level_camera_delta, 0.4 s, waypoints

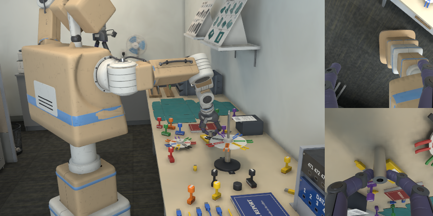R 219 564 1397, 19 91 38, -89 0 45, 17, tips 0 -15 146, 0 18 146. L -293 222 1497, 0 100 0, 66 0 -75, 126, tips 0 75 146, 0 -74 147. Base. Camera 635, -1 29 96, 100 3 0

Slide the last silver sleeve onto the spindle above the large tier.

R500442478500497500485t500515494i500477490 L500500500500500500500 B500500500
